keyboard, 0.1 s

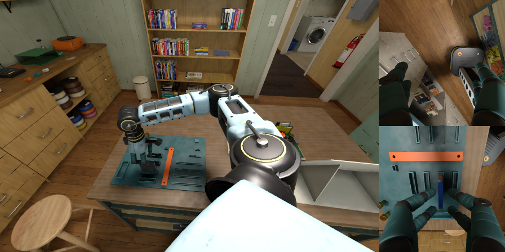R -188 520 343, 1 100 0, -8 0 -100, 19, tips 19 -18 131, 19 18 131, -19 18 131, -19 -18 131. L -408 430 -232, 0 100 0, 58 0 82, 112, tips 19 66 131, 19 -66 131, -19 -66 131, -19 66 131. Base. Head -55 44. Camera 660, 0 70 72, 100 0 0

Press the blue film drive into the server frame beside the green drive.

-
